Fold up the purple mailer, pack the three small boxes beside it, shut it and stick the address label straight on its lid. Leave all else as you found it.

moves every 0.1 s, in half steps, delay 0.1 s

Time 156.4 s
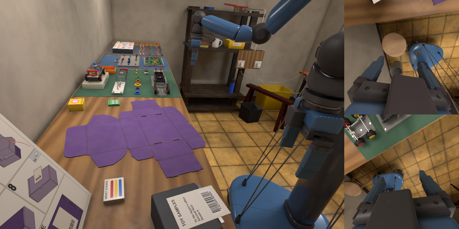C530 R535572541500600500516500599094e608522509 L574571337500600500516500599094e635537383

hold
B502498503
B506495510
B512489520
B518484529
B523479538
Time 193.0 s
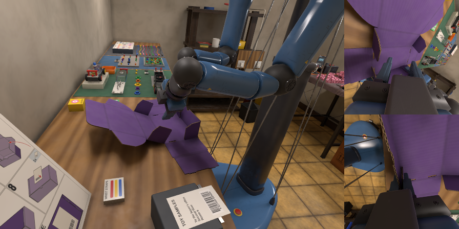C530 R515602447497600498407496462014e571551507 L497582404477582553469442575047e585545401

L486502476468502486500
L484502474468502486500
L489504474468500486500
L492504474469500487500
L496504476469500487500
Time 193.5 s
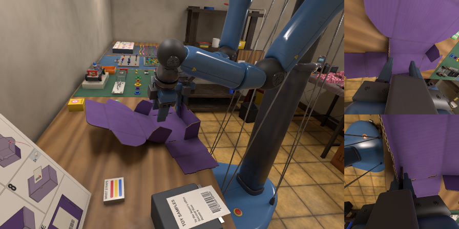C530 R515602447497600498407496462014e571551506 L494583397490596526463472589045e576541402

L498504477468500486500
L500504476468500486500
L501506477469500487500
L501502487481500494500
hold
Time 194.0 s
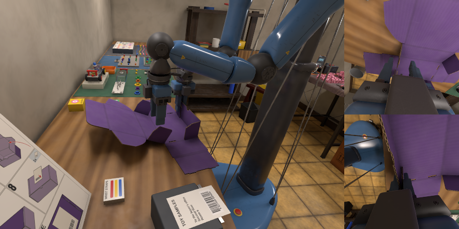C530 R515602447497600498407496462014e571551506 L494584392500600500462500592045e571539405

L500500500
hold
hold
hold
L500528500500500497500
L500558500
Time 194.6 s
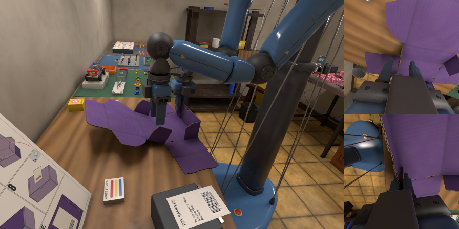C530 R515602447497600498407496462014e571551506 L494586392501600500462500592045e571539405

L500566500500500497500
L500558500500500497500
L500542500502500499500
L500526500
L500512500
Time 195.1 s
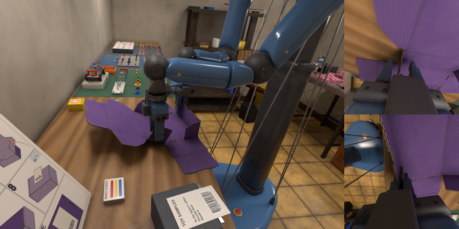C530 R515602447497600498407496462014e571551506 L494600392503600501462500592045e571538405

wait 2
L500500500500500500460
L500500500500500500460
L500498500500500500460
hold
L500500500500500500460
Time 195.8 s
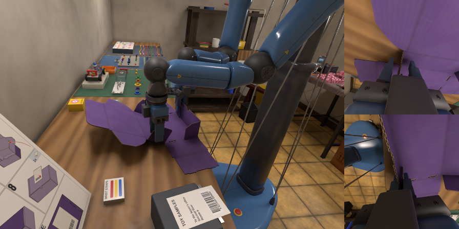C530 R515602447497600498407496462014e571551506 L494600392503600501462500592028e571538405

L500500500500500500471
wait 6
L498500501
hold
hold
hold
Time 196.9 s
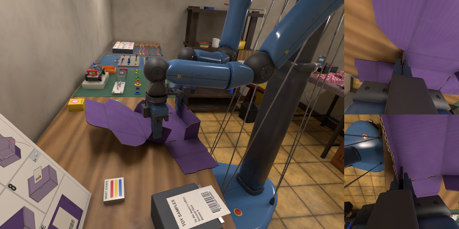C530 R515602447497600498407496463014e571551506 L494600392503600501461500592006e570538405

L505496504493500515500
L509492506488500528500
L515490507485502535500
L515492507485502535500
L515492507487500534500
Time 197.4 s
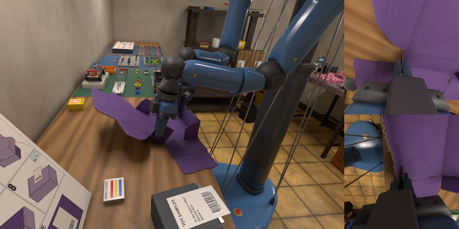C530 R515602447497600498407496463014e571551506 L496598393479597490462501592006e587546409

L515494507487500534500
L515494507485502535500
L515494507485502535500
L517496507487502534500
L517498507485502535500
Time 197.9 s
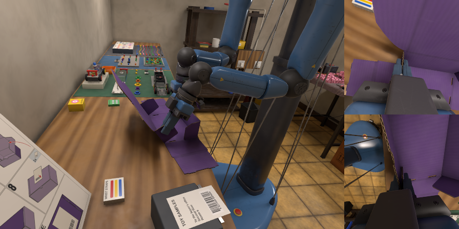C530 R515602447497600498407497462014e571551506 L500597394449583478461500592006e610551412

L515500507485500535500
L515500507485500535500
L515502507485500535500
L516504509487502534500
L515504507488502528500
